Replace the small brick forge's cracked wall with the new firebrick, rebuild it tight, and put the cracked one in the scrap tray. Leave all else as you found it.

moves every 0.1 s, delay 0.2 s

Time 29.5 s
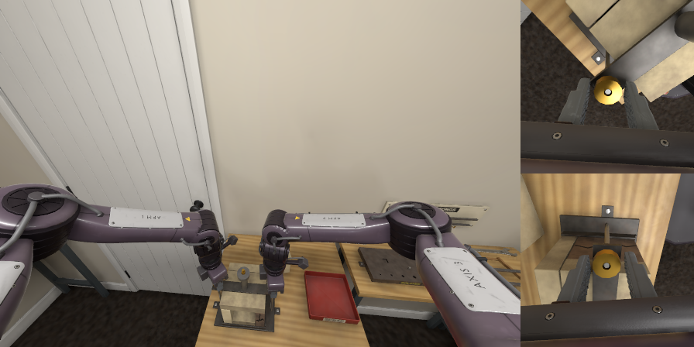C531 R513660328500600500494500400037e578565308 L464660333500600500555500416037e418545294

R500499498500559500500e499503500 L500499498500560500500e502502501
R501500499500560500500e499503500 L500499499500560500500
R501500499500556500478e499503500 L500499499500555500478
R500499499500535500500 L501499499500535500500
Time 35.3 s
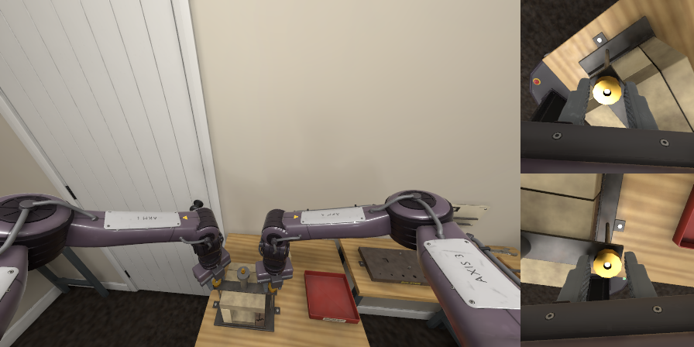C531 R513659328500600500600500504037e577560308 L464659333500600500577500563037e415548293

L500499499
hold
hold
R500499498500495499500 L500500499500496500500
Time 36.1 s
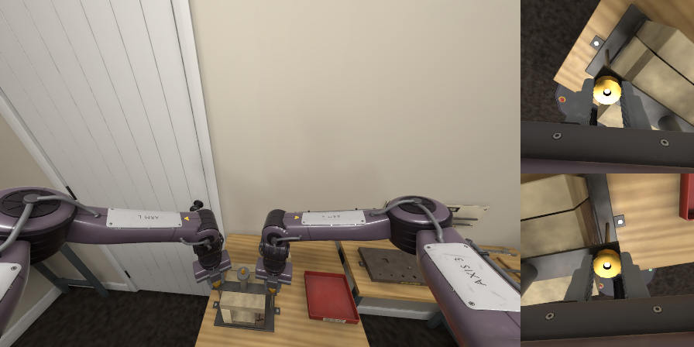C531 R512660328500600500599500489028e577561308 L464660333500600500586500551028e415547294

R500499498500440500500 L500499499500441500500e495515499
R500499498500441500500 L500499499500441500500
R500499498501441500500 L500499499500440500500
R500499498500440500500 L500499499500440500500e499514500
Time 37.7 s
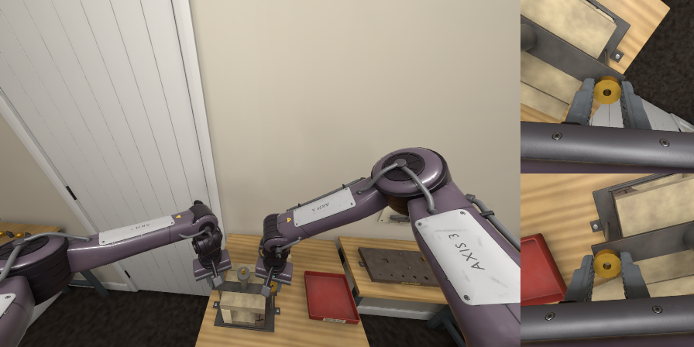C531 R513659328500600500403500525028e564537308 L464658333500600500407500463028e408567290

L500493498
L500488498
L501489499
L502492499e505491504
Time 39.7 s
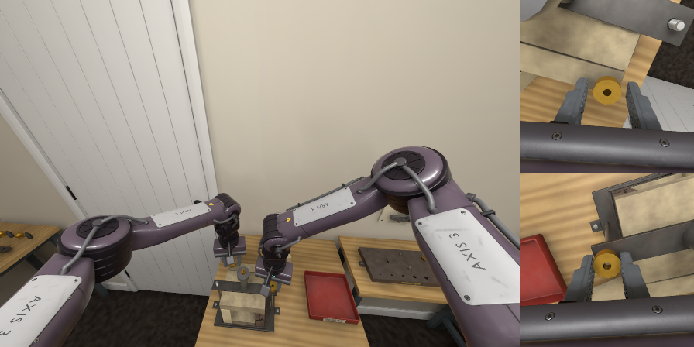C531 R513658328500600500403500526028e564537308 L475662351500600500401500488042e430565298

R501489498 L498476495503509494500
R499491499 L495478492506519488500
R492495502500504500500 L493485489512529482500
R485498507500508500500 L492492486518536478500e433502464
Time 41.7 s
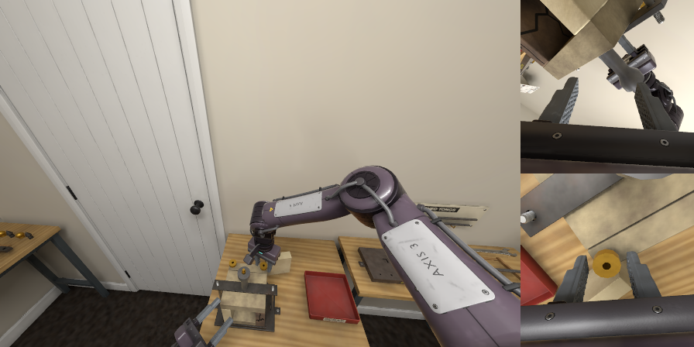C531 R506662349500600500413500550042e553547311 L476658312564494576450422536062e388599247

R510476499 L512518506515484533500e523525488
R520479499 L508513505509489526500e517517492
R534486499 L505506503504494515500e508508496
R545494499
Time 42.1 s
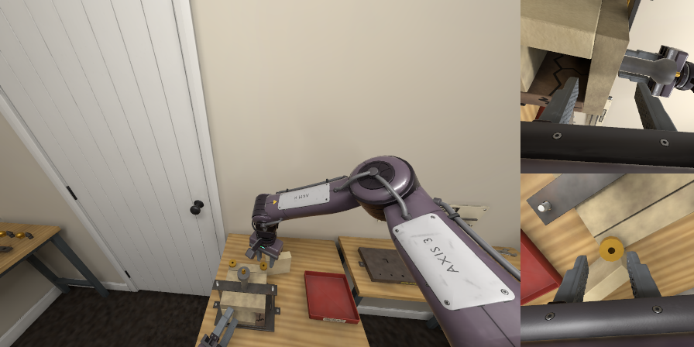C531 R508654349500600500413500550042e556542310 L481666313545498589492400502062e400614244

R540499499
R528499499
R514499499
R504499499
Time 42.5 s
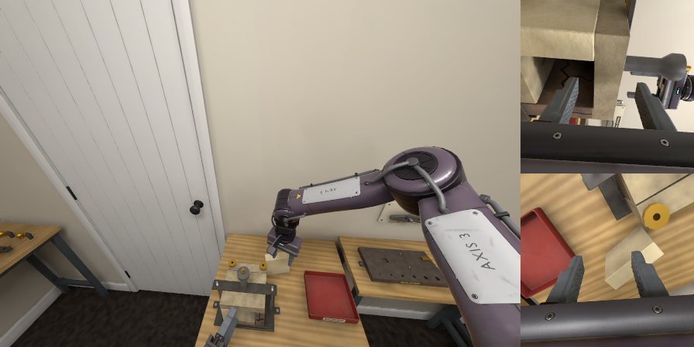C531 R524652349500600500414500550052e568537308 L481667314542500591500400500062e401616243

hold
hold
L503499506
L507499513
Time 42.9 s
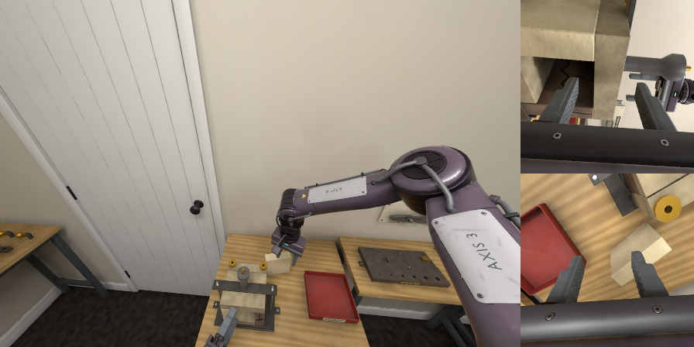C531 R527652349500600500413500550052e571536307 L482667314542500591500400500062e402615243

L509499519
L510500521
L509500518
L506499513
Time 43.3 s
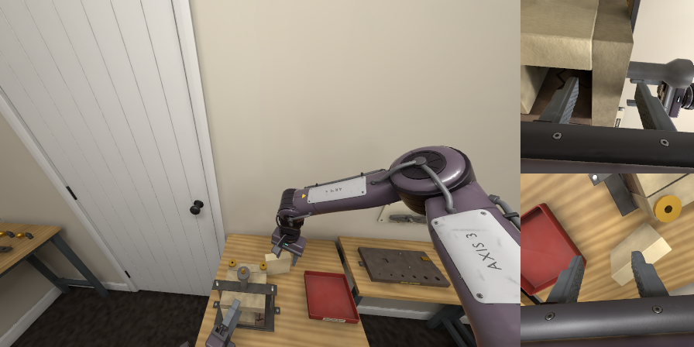C531 R526652349500600500414500550052e571536307 L484667320542500591500400500062e403616245

L503499506500501500500
L501499502500501500460
L500500500500500500460
L500499499500500500460
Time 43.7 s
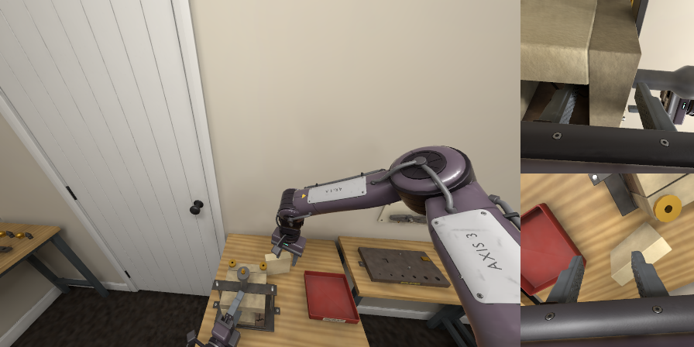C531 R526652349500600500413500550052e571536307 L487667325543500590500400500062e406617247

hold
L500499499500500500460
L501500499500500500470
hold
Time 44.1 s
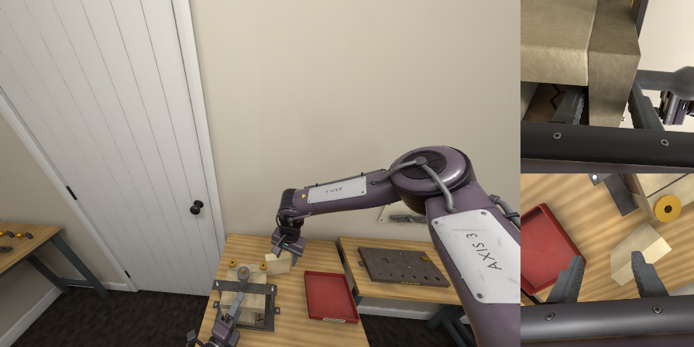C531 R526652349500600500414500550052e571536307 L487667326543500590500400500038e405617248

hold
R501500498501502501500 L501498499
R501503491504511504500 L501492499
R501507481508523508500 L501483499
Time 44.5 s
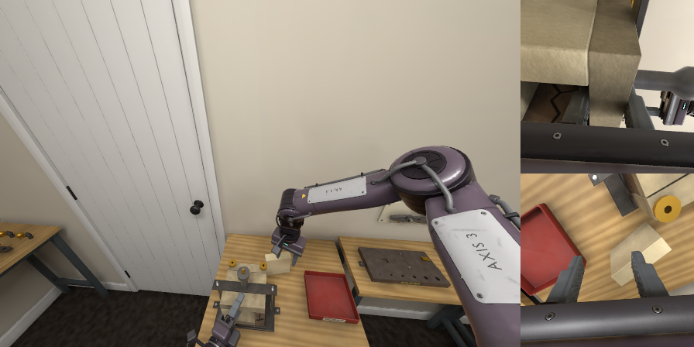C531 R526652349500600500414500550052e571536307 L487667326543500590500400500032e406617248

R500511471511534514500e554524488 L501471498e487488506
R498513464513541518500e568546479 L500462498e486486506
R499514463512545521500e562552473 L498457497e484484504
R498513465509546523500 L494459498
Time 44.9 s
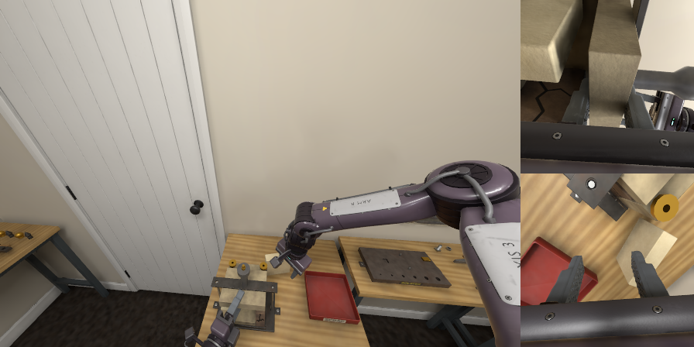C531 R526656340487598515441480578052e586541303 L487660325543502590501400502032e402614248

R492513465506545524500 L480471500
R486514464504545524500 L466485502
R479514467502546522500 L455494504
R474513471500546520500 L451497504
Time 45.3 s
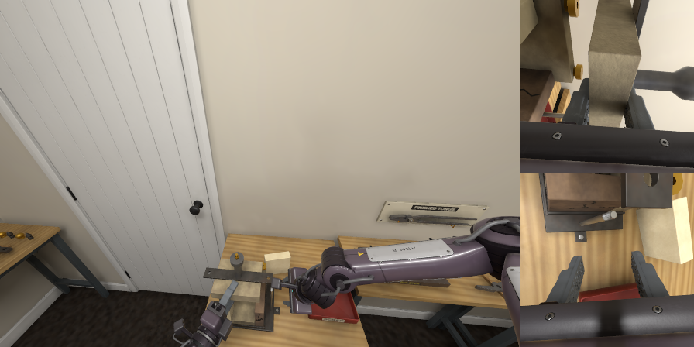C531 R523662325474588541514462591052e606560293 L480647325543502590501400502032e392606248

R471512478502547519500 L451498504
R472511485506548519500 L455497503e485480492
R474509491509546520500 L466497502
R477507494512543520500 L478497501
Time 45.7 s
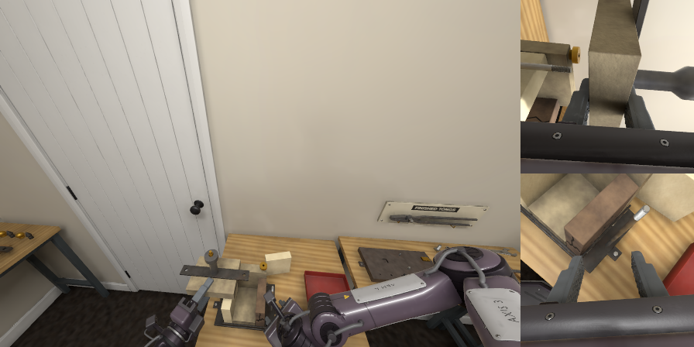C531 R512668314485579559579474555052e601580293 L460647327543501590500400501032e383595243

R482505497512535517500 L490497500
R487503499511525513500 L498497500
R495501499507513507500
R500499499 L503497499503500500500
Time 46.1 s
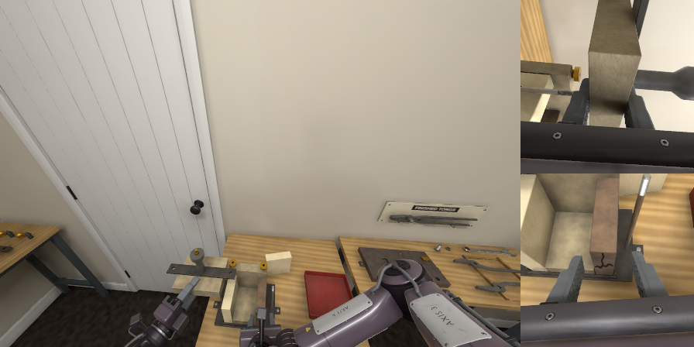C531 R503671312504567574600496498052e581596296 L452646328543501590500400501032e380590240

R502499499500500501500
hold
R501499499500500500500
hold
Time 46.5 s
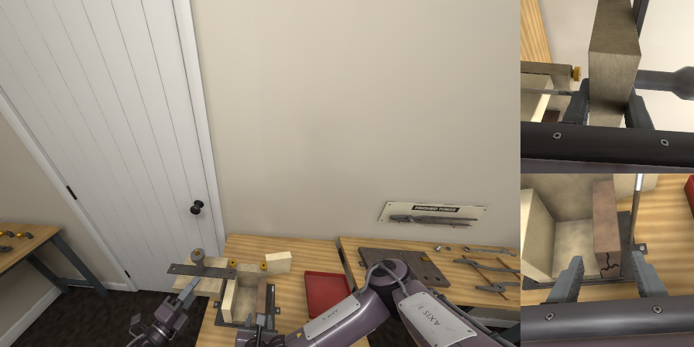C531 R502671312507564576600500491052e575597297 L452646328543500590500400500032e380590240

L500496499
L501496499502500499500
L502496499
hold
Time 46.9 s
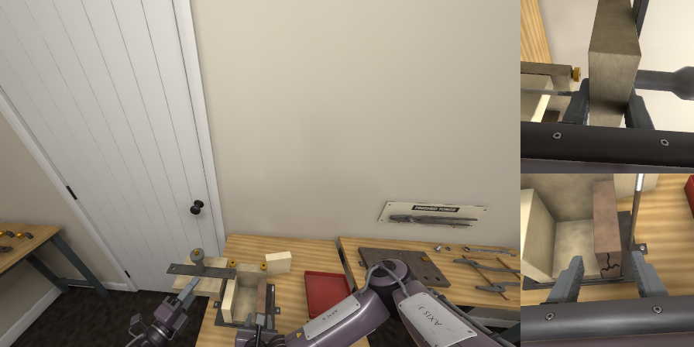C531 R502671312507564576600500491052e575598297 L452646328543500590500400500032e380590240

hold
hold
R502506506
R503513515
R503519521
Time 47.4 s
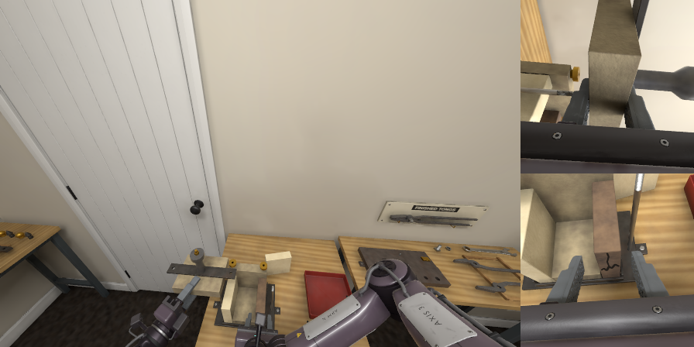C531 R502671312507564576600500491052e575598297 L452646328543500590500400500032e380590240

R504521524
R504518521
R503513515
R502507507
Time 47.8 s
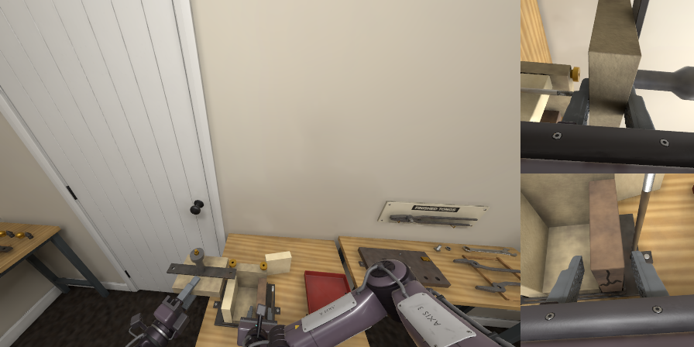C531 R502679321507564576600500491052e575598297 L452646328543500590500400500032e380590240

R501502502500500500463
R501500499
hold
hold
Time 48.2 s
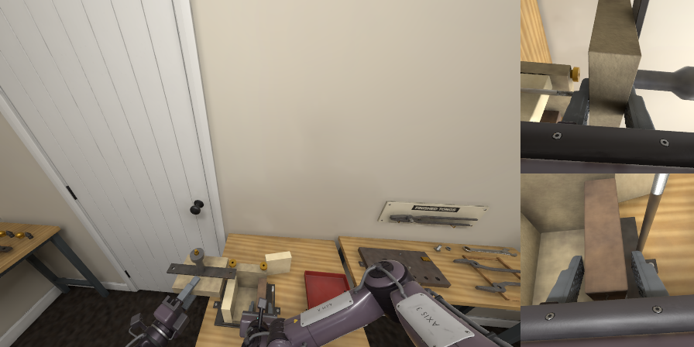C531 R503683326507564576600500491052e574598297 L452646328543500590500400500032e380590240

hold
hold
hold
hold
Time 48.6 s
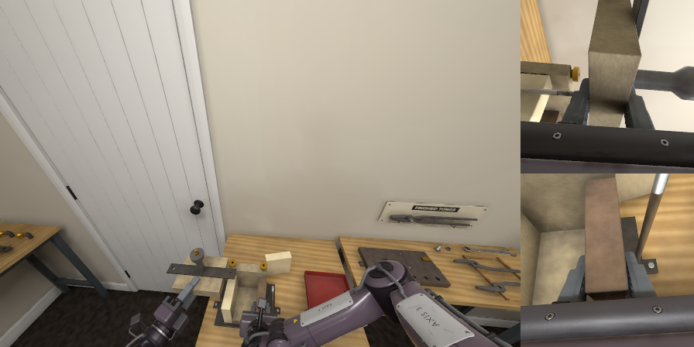C531 R503683326507564576600500491032e574598297 L452646328543500590500400500032e380590240

R501497499
R501489499
R501477497
R501463493
R499450490
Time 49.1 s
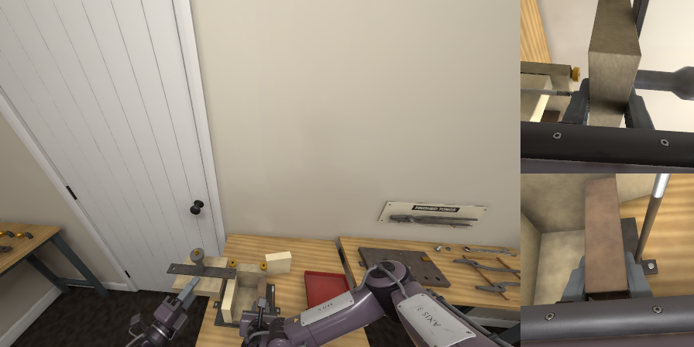C531 R503681326507565576600500491032e575598296 L452646328543500590500400500032e380590240

R499442492
R500439495
R501439497
R503441499501498500500
